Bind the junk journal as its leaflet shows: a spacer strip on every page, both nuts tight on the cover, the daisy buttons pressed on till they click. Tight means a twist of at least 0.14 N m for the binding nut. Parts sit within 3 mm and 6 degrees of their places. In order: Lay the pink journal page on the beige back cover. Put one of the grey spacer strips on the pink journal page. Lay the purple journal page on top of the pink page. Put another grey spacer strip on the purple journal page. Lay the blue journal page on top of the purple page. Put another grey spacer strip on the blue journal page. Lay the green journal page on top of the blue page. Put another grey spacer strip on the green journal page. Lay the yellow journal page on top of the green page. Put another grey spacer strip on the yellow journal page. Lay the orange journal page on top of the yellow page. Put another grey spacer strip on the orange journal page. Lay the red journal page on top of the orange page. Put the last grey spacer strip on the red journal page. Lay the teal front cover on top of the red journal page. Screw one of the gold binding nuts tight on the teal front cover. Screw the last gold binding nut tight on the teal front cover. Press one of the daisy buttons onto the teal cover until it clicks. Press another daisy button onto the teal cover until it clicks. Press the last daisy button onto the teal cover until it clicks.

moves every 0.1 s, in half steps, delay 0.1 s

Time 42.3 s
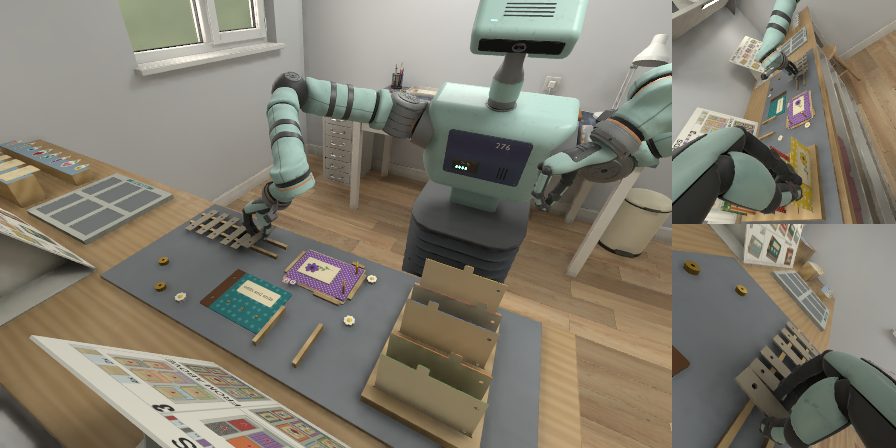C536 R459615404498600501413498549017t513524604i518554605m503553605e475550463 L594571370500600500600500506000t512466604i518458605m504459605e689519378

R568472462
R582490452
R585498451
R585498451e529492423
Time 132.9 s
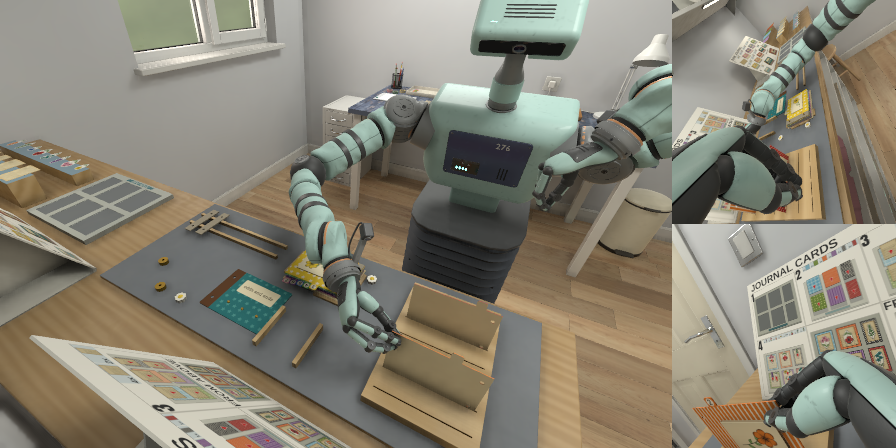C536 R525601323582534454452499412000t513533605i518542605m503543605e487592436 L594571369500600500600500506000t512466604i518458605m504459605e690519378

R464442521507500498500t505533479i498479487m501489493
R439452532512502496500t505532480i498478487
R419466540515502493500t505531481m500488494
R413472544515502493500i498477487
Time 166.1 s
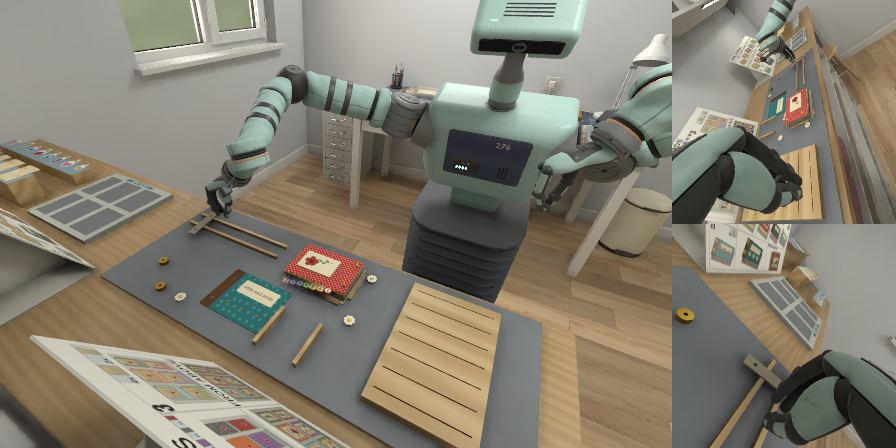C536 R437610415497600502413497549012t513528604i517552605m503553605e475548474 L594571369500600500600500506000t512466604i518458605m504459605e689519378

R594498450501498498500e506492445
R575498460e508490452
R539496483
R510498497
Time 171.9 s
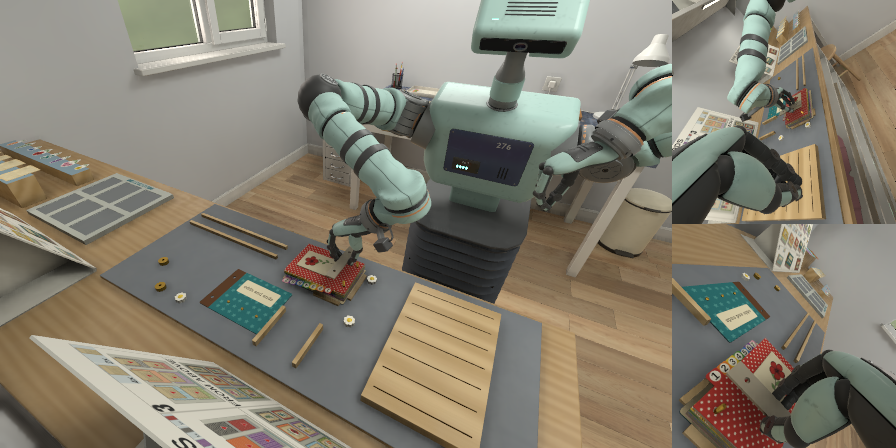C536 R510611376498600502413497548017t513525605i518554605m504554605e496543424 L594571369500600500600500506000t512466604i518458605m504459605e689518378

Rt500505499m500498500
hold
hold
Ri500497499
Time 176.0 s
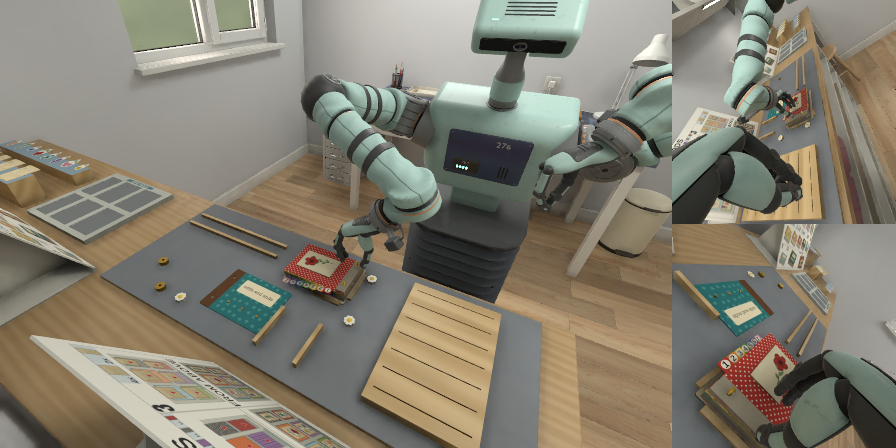C536 R513610375500600500412500548031t513517605i518561605m503561605e497543423 L594571369500600500600500506000t512466604i518458605m504459605e689518378

hold
hold
Rt500498500i499504501m500497498
Rt500489501i498513502m501486489
Rt500479500i496522500m501478474
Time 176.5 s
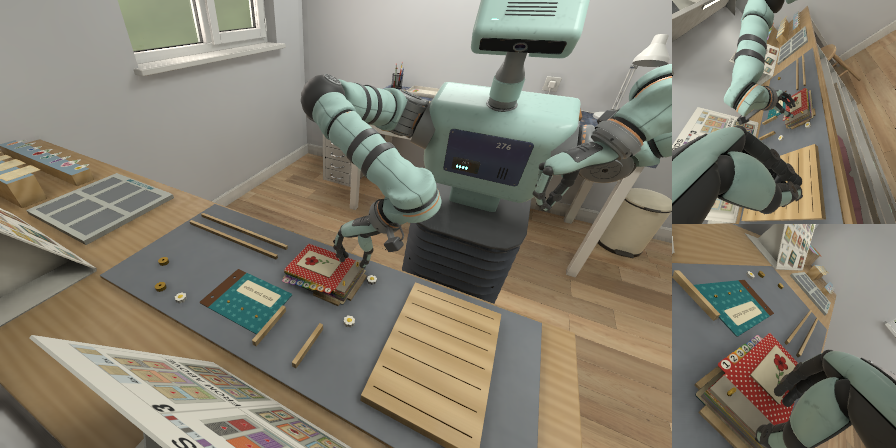C536 R513610375500600500412500548032t513517605i517563606m503559604e497543423 L594571369500600500600500506000t512466604i518458605m504459605e689518378

Rt500475498i496523497m501480466
Rt500481497m501489471
Ri498508498
Rm501499493
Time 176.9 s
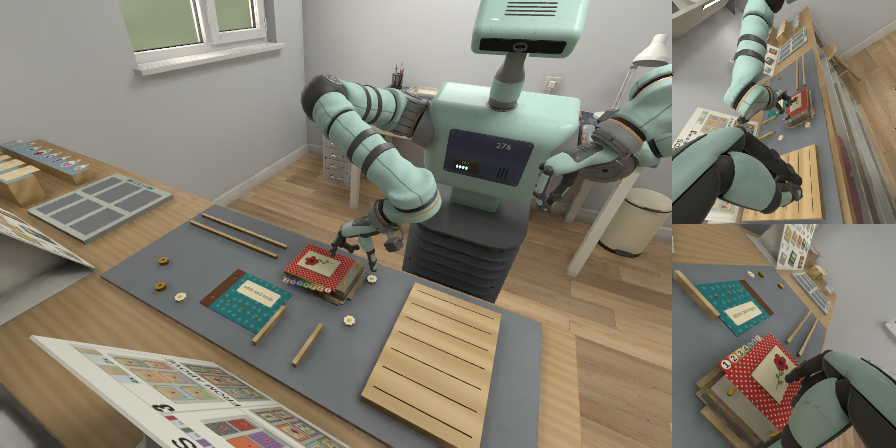C536 R513610375500600500412500548057t512492604i513587604m505536568e497543423 L594571369500600500600500506000t512466604i518458605m504459605e689518378

Rm500500496
hold
hold
hold
R491498496498492499500t500504501i500499500
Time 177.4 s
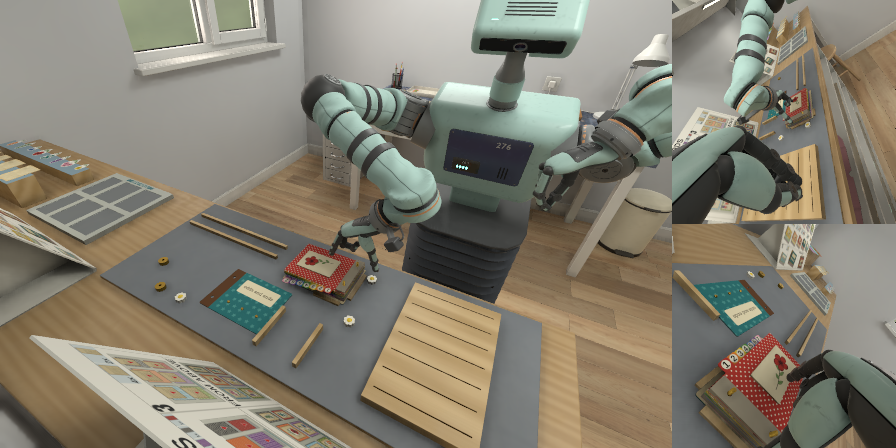C536 R513610375500600500412500548061t512489603i513589604m505536563e497543423 L594571369500600500600500506000t512466604i518458605m504459605e689518378

R479498492498482499500t500510500i500494502
R471498491500474500500t500514495i500489497
R466498489500466500500t500515488i500485490
R464498488500464500500t500511488i500488488
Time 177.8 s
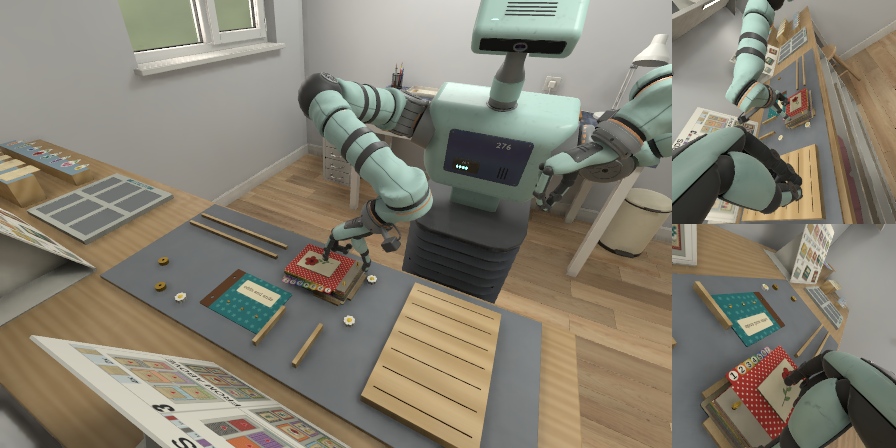C536 R508610373500600500406500534044t512501602i513579605m505536563e495542425 L594571369500600500600500506000t512466604i518458605m504459605e689518378

R464498488500464500500t501510491i500491489e480508520
R462498488497464501500t501504496i500497495e476512523
R462500488497466501500i501497498
R462498488500466500500t500500499i500497499
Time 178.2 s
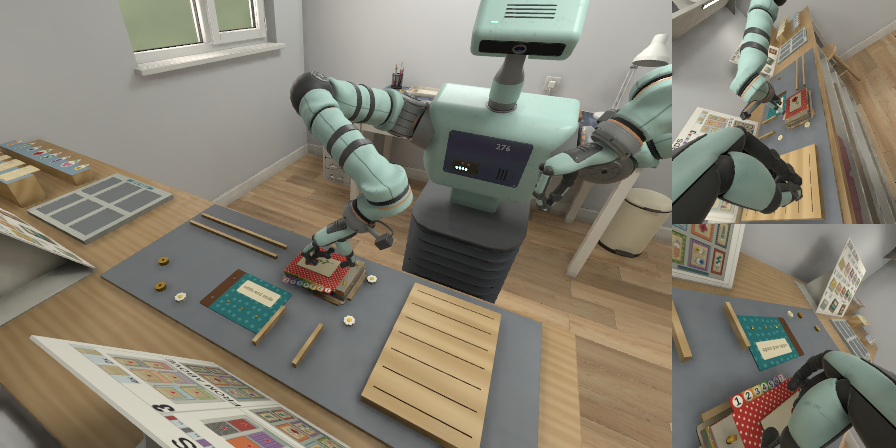C536 R500611369500600500400500507028t513512591i513568592m505536563e491543430 L594571369500600500600500506000t512466604i518458605m504459605e690519378

R462496488500464500500t500502499i500499499
R463498486497464501500t500505499i500497499m500500499
R461498485497464501500t500501500i500499500
R460498487500466500500t500501500i500497500
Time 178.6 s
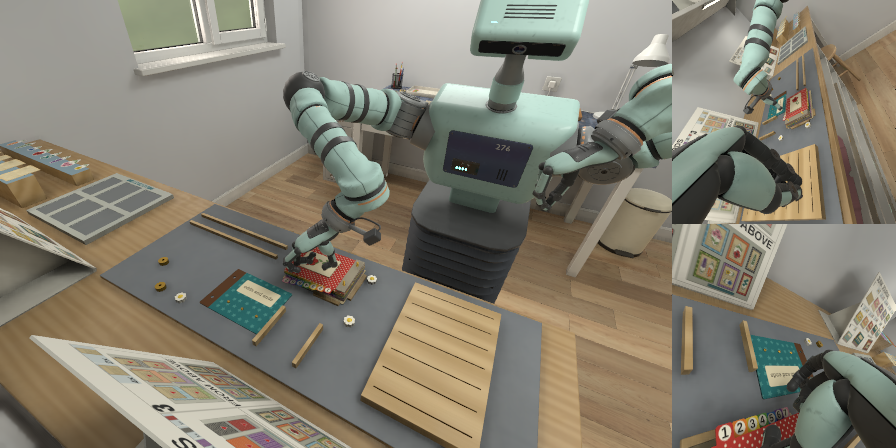C536 R492611367500600500401500483025t513513590i513566591m505536563e486544436 L594571369500600500600500506000t512466604i518458605m504459605e690519378

R460498487500466500500t500499500i500500501
R461498485498464499500
R459496484497464501500i500501500
R458496486497464501500
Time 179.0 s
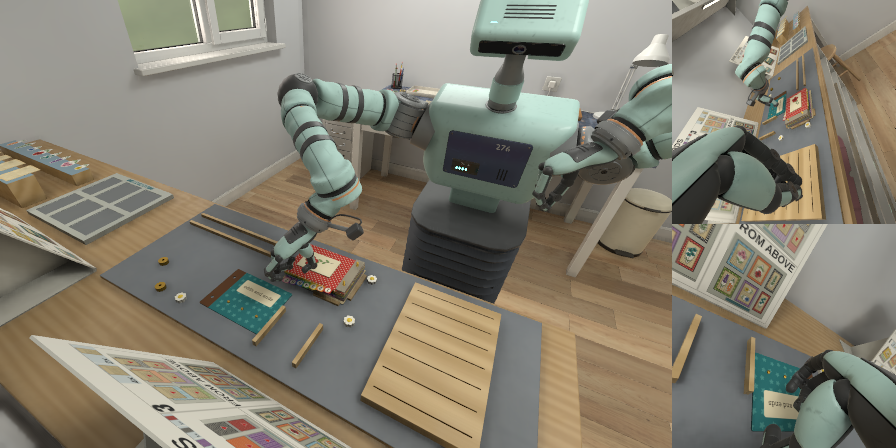C536 R482611362500600500411500454024t513514590i513565592m505536562e482546442 L594571369500600500600500506000t512466604i518458605m504459605e690519378

R459496484498464499500
R459498484500466500500
R459498484500466500500
R459504484501464498500
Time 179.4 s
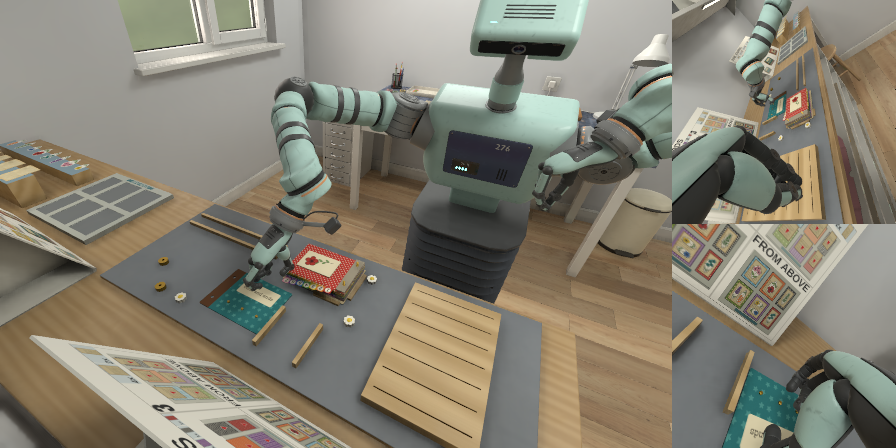C536 R474611359500600500424500434024t513514590i513565591m505536562e479549447 L594571369500600500600500506000t512466604i518458605m504459605e690519378

R455510483501464498500
R451526482501466498500
R451540482501468496500
R459542484503474497500
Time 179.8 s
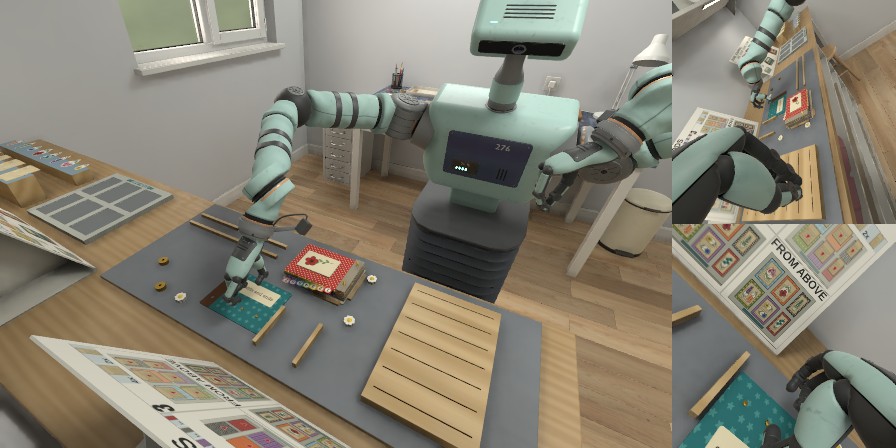C536 R462616355501600502447503415024t513514590i513565591m505536562e478555447 L594571369500600500600500506000t512466604i518458605m504459605e690519378

R470536489503484499500
R487520495500492500500
hold
R503496503500500500500
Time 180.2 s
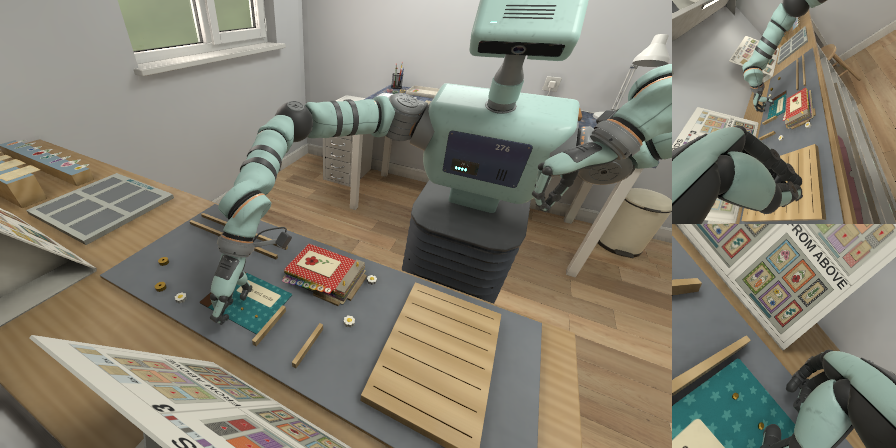C536 R456623352502600504458505410024t513514590i513565591m505536562e479561443 L594571369500600500600500506000t512466604i518458605m504459605e690519378

hold
hold
hold
hold
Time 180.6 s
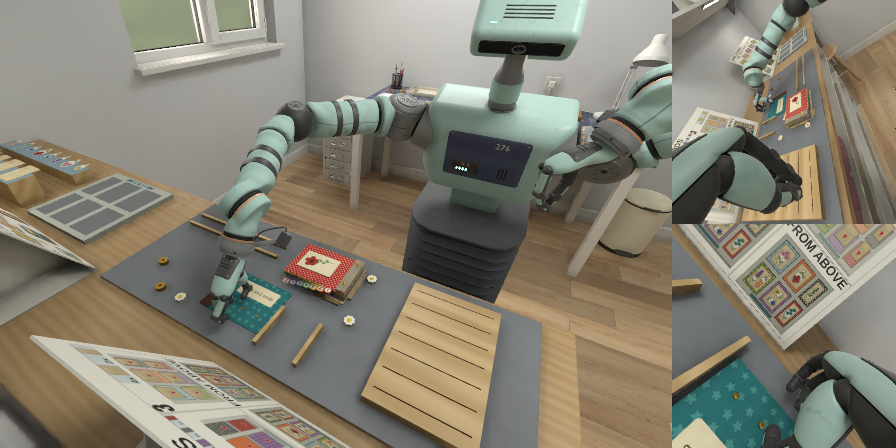C536 R456622352502600504457505410024t513514590i513565591m505536562e479561443 L594571369500600500600500506000t512466604i518458605m504459605e690519378

R504496501
R504494501
hold
hold
hold
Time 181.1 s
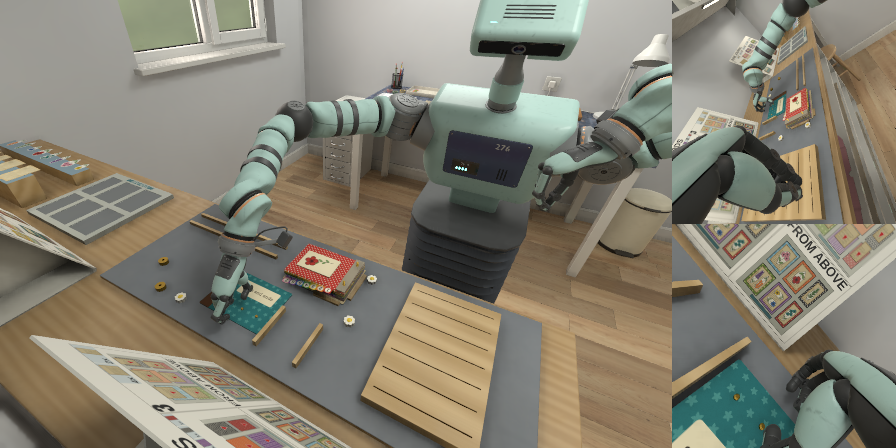C536 R457622352502600504457505410024t513514590i513565591m505536562e479561443 L594571369500600500600500506000t512466604i518458605m504459605e690519378

R503510503
R503520503
R503520503503500499500
R502516501
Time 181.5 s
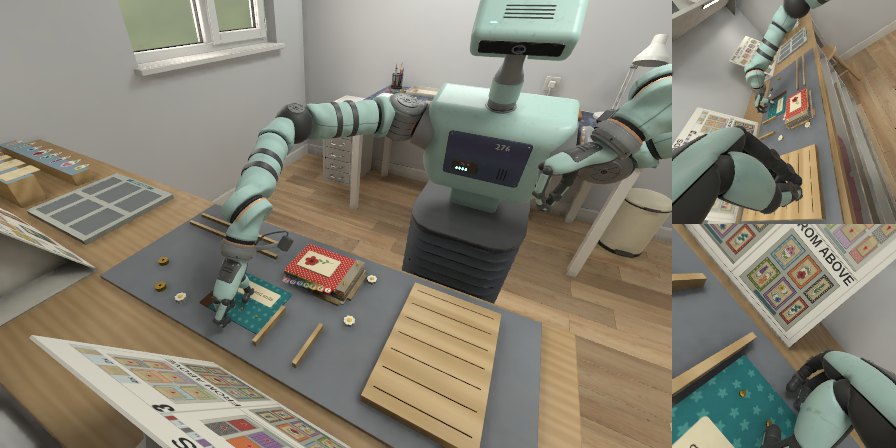C536 R457625353502600505457505410024t513514590i513565591m505536562e479563443 L594571369500600500600500506000t512466604i518458605m504459605e690519378

R502508501
hold
hold
Rt501504501i501495501
Rt501510500i501489501
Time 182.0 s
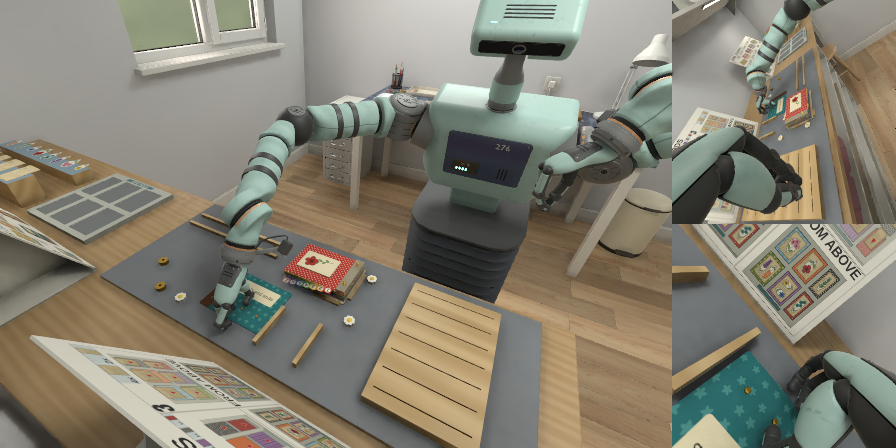C536 R457627352503600505457506410024t513514590i513565591m505536562e479564442 L594571369500600500600500506000t512466604i518458605m504459605e690519378

Rt501503500i500499500
Rt500503499i500497499m500500499
Rm500500498
Rm500500497
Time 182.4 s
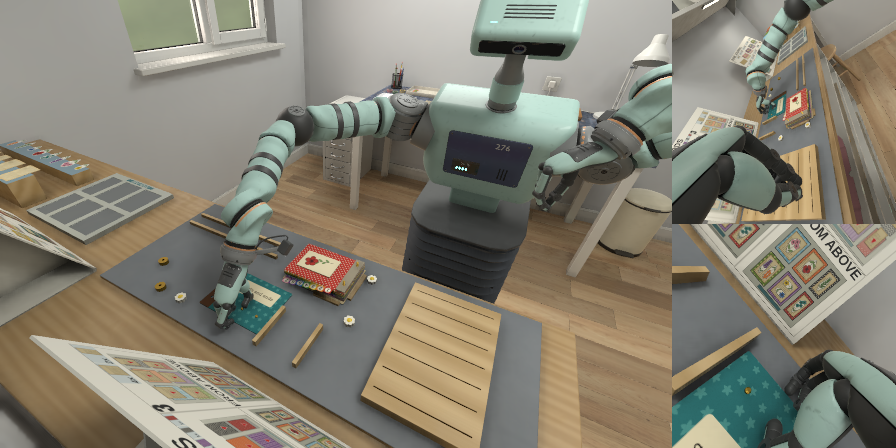C536 R457627352503600505457506410017t513518590i514560591m505536562e479564442 L594571369500600500600500506000t512466604i518458605m504459605e690519378

Rt500503500i500497500
Rm500500498
R501492503t501504500
R501482503t501504499i501496499
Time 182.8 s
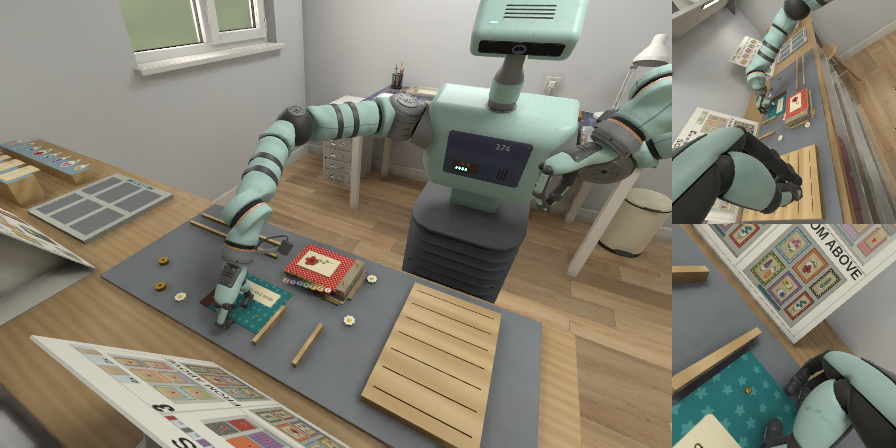C536 R457627352503600506457506410017t513519590i514560591m505536559e479564442 L594571369500600500600500506000t512466604i518458605m504459605e690519378

R503466503497502501500
R504450506495508502500t500505498i501495498m500501499
R507440511495514502500
R510436512495520502500t500507498i501494498m500500498
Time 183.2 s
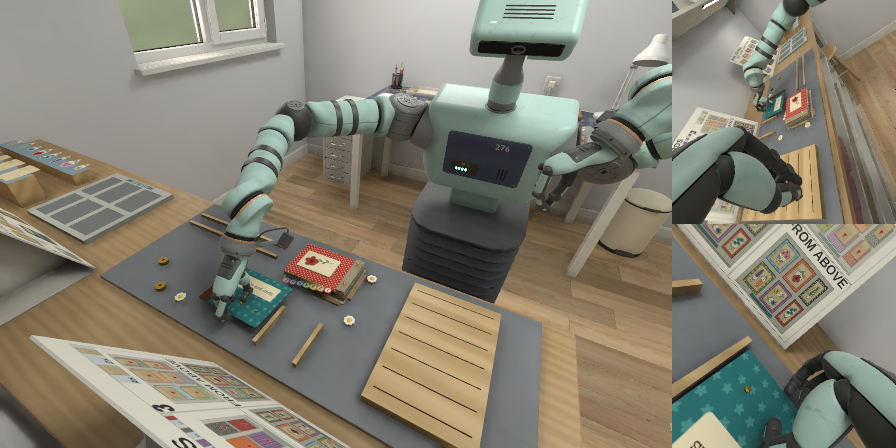C536 R457623353502600504456505410016t514519591i514559591m505536558e479560444 L594571369500600500600500506000t512466604i518458605m504459605e690519378

R512446513497526503500
R516464515497530501500t501508498i501492498m500500498
R519478518499530502500
R519486518500532500500t501510497i501491497m500501498
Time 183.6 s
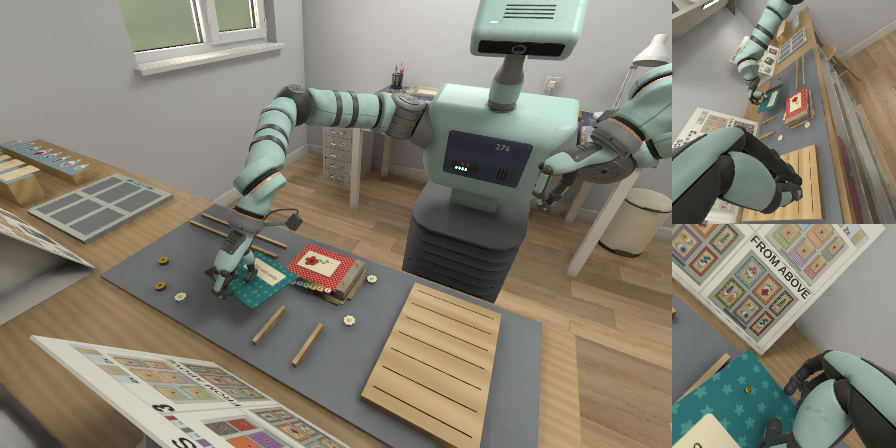C536 R459611355501600500439500421017t514519591i515559591m505537556e478553448 L594571369500600500600500506000t512466604i518458605m504459605e690519378

R519490518500532500500
R520492516502532501500
R520494516502532501500t500511496i501490496m500500498
R520492516500532500500
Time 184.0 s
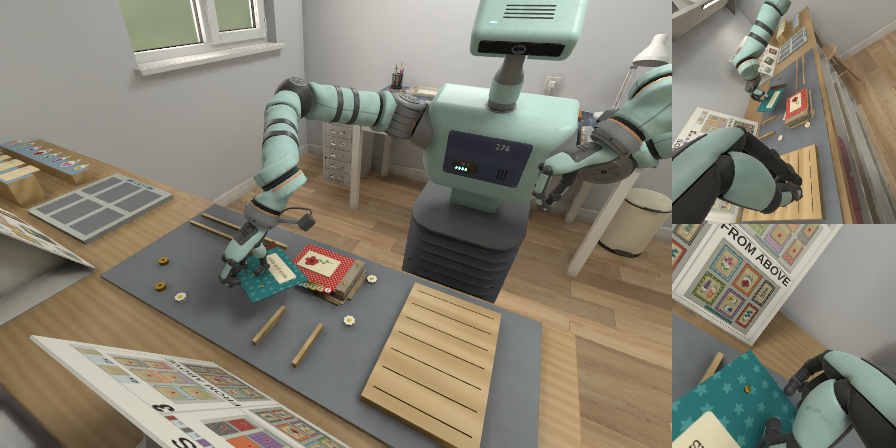C536 R463609358500600500423500436017t514519591i514559592m505538554e479549447 L594571369500600500600500506000t512466604i518458605m504459605e690519378

R519492518500532500500
R519492518502532501500
R519494518503532499500
R520494516501530498500
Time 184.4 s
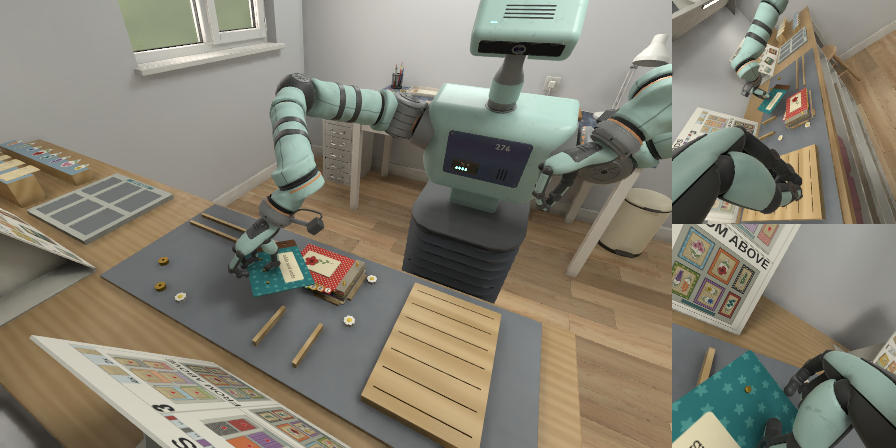C536 R467608362500600500409500459017t514519591i514559592m505538553e481547445 L594571369500600500600500506000t512466604i518458605m504459605e690519378

R521494517500532500500
R521492519502532501500
R519492518502532501500
R519494518502532501500
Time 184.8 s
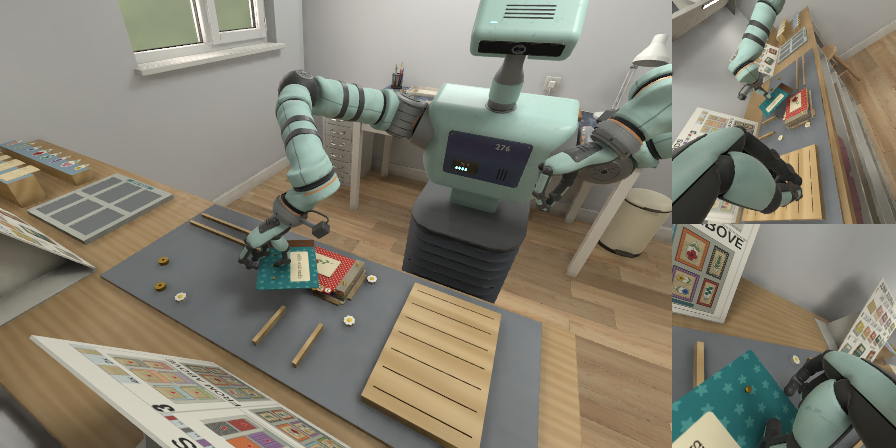C536 R471607366500600500402500482017t514519591i514559592m505538553e483544442 L594571369500600500600500506000t512466604i518458605m504459605e690519378

R520492516500532500500
R517492517500532500500
R519494518502532501500
R520494516502532501500
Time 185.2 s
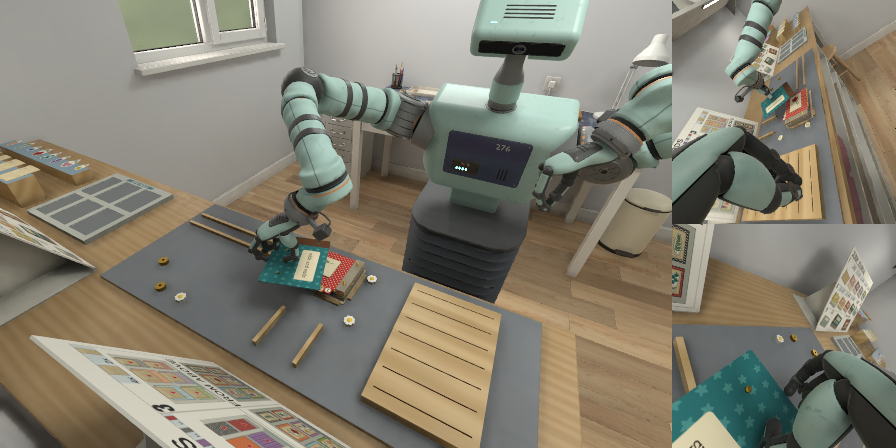C536 R475606369500600500400500507017t514519591i514559592m505538553e485542439 L594571369500600500600500506000t512466604i518458605m504459605e690519378

R517494517501532498500
R517494517501530498500
R517494517500532500500
R518494515500532500500
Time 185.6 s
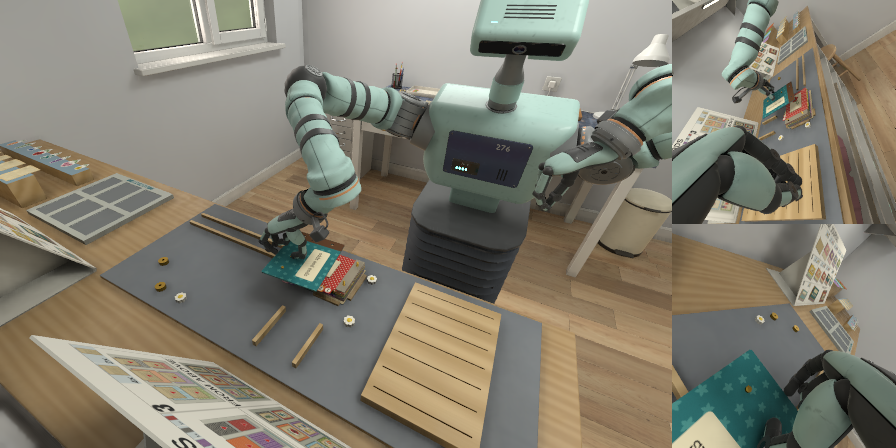C536 R479606372501600500405500531017t514519591i514559592m505538553e487541436 L594571369500600500600500506000t512466604i518458605m504459605e690519378

R518494515502532501500
R516496515502532501500
R516496515500532500500
R514496514500532500500
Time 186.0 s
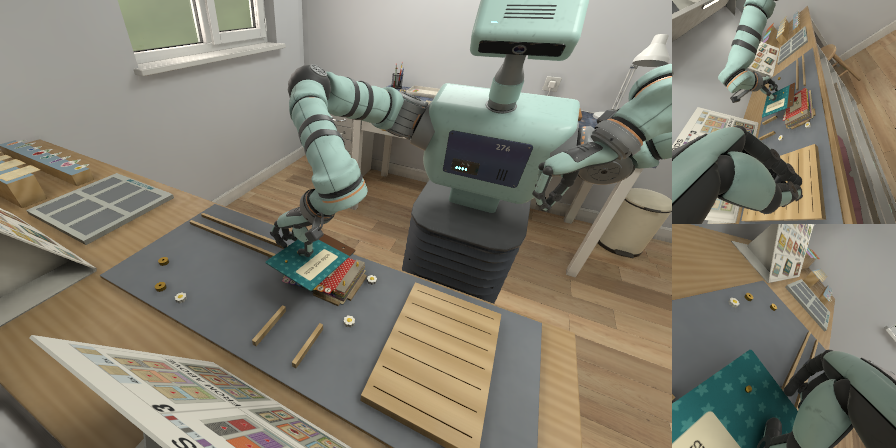C536 R483605375500600500415500553017t514519591i514559591m505538553e490540433 L594571369500600500600500506000t512466604i518458605m504459605e690519378

R513496516500532500500
R515496516500532500500
R516498515500532500500
R514498514500532500500
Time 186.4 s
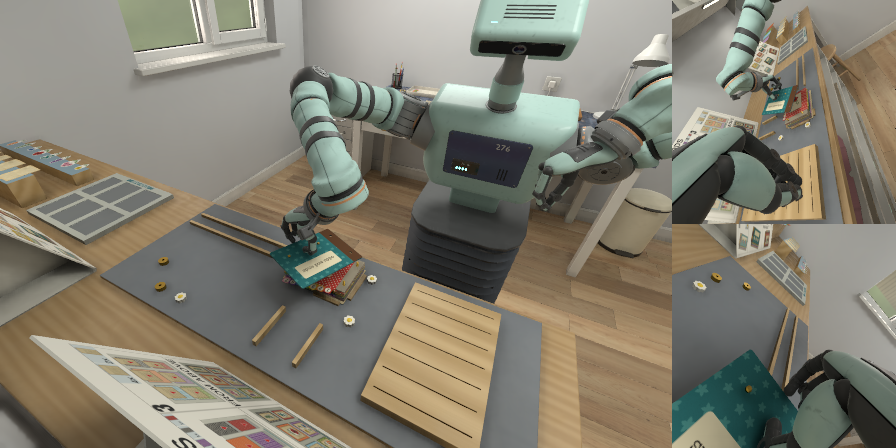C536 R485605378500600500429500570017t514519591i514559591m505538553e491541431 L594571369500600500600500506000t512466604i518458605m504459605e690519378

R514496514501532498500
R514496514501532498500
R514498514500532500500
R514498514500532500500
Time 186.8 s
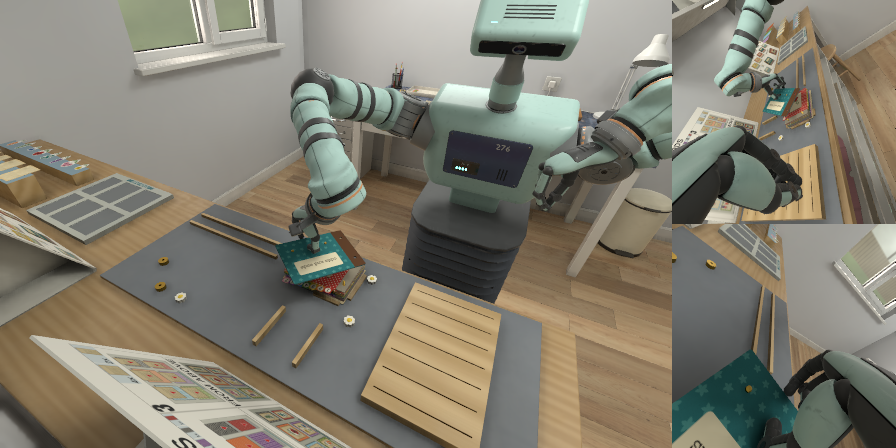C536 R489605380500600500448500586017t514519591i514559591m505538553e491541430 L594571369500600500600500506000t512466604i518458605m504459605e690519378

R514496514500530500500
R513496516500530500500
R513498516500532500500
R516498515501532498500
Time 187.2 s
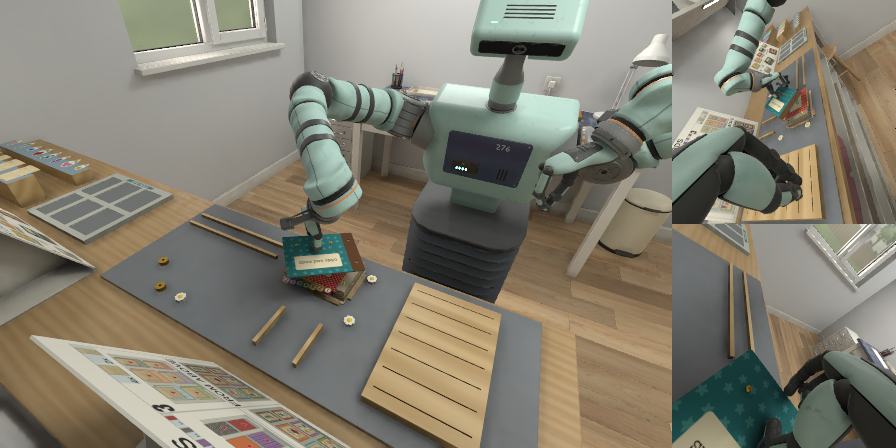C536 R492605383500600500473500596017t514519591i514559591m505538553e490543431 L594571369500600500600500506000t512466604i518458605m504459605e690519378

R514496514500532500500
R514496514500532500500
R516498515500532500500
R515498516500532500500
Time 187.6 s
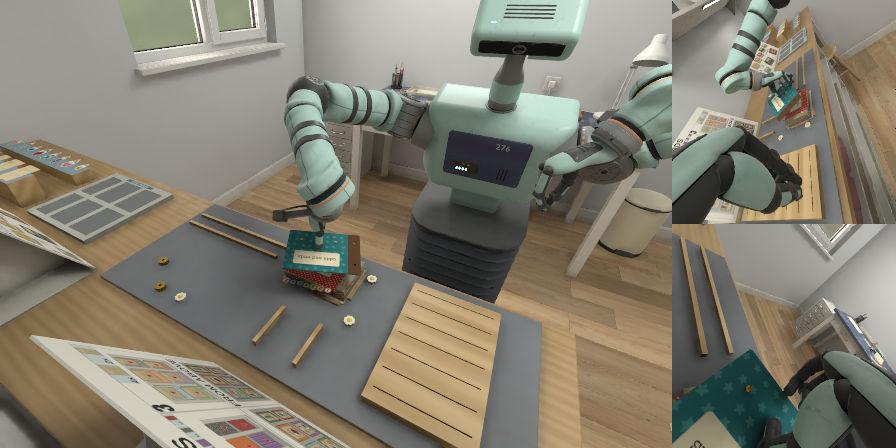C536 R495605386500600500497500600017t514519591i514559591m505538553e488546432 L594571369500600500600500506000t512466604i518458605m504459605e690519378

R513500516501532498500e493508508
R512504513498532499500e490514509
R512512513496532500500e484526515
R512522513494530500500
